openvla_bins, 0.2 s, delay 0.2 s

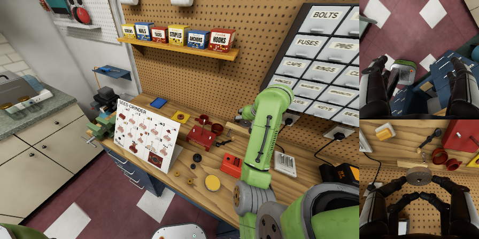R 328 -1 599, 21 22 95, -93 -25 26, 49, tips 18 -32 146, 18 33 147, -18 7 140, -18 -7 140. L -678 389 380, 0 71 70, -25 -68 69, 126, tips 18 74 147, 18 -74 147, -18 -74 147, -18 74 147. Base. Head -6 44. Camera 682, 0 -71 -70

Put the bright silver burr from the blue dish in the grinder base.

92 119 137 127 98 98 70 128 128 128 128 128 128 128 128 128 128 128 128 128 128 128 128 128 128 255 128 128 128 128 128 128 128 128 128 128 128 128 128 128 128 128 128
